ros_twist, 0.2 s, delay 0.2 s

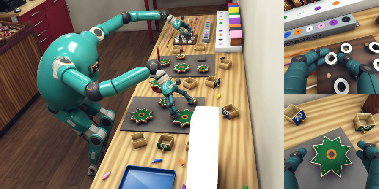R 764 -396 84, 58 -30 -75, -40 -92 6, 111, tips 0 -65 145, 12 64 147, -12 64 147. L 697 582 43, 77 -1 -64, -19 -96 -22, 18, tips 0 19 145, 12 -13 145, -12 -19 146. Base. Camera 920 -1399 866, -27 79 -56, 96 23 -14

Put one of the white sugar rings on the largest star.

right_twist: {linear: {x: 0.000, y: 0.000, z: 0.000}, angular: {x: 0.00, y: 0.00, z: 0.00}}
right_gripper: {position: 0.111}
right_thumb: {thumb_x: 0.000, thumb_y: 0.000, thumb_z: 0.000}
right_index: {index_x: 0.000, index_y: 0.000, index_z: 0.000}
right_middle: {middle_x: 0.000, middle_y: 0.000, middle_z: 0.000}
left_twist: {linear: {x: -0.019, y: -0.154, z: 0.083}, angular: {x: 0.00, y: 0.00, z: -0.16}}
left_gripper: {position: 0.016}
left_thumb: {thumb_x: 0.000, thumb_y: 0.000, thumb_z: 0.000}
left_index: {index_x: 0.000, index_y: 0.000, index_z: 0.000}
left_middle: {middle_x: 0.000, middle_y: 0.000, middle_z: 0.000}
cmd_vel: {linear: {x: 0.000, y: 0.000}, angular: {z: 0.00}}
